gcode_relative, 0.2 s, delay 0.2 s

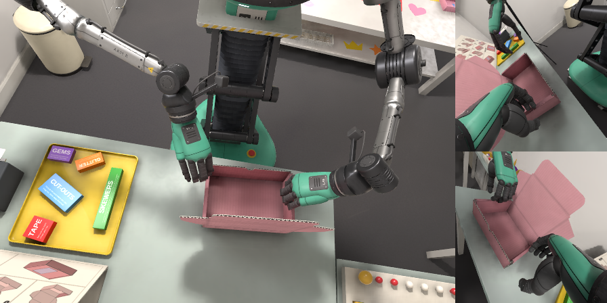R 409 -97 879, 4 2 -100, 89 46 5, 60, tips 15 9 124, 21 84 125, 4 84 125, -12 85 122, -27 87 109. L 457 167 847, 1 10 -100, 0 100 10, 23, tips 15 -26 125, 21 -63 124, 4 -65 124, -12 -67 121, -27 -70 109. Base. Camera 680 -75 1524, -43 7 -90, -6 99 10

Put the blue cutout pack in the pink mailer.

T1 G91 G1 X-4.4 Y-4.6 Z0.9 A0.1 B-0.1 C-3.2 S60.0
T2 G91 G1 X0.0 Y0.0 Z0.0 A0.0 B0.0 C0.0 S30.7
T2 M100 (index) -0.1 -2.5 -0.2
T2 M100 (middle) 0.2 -0.9 0.0
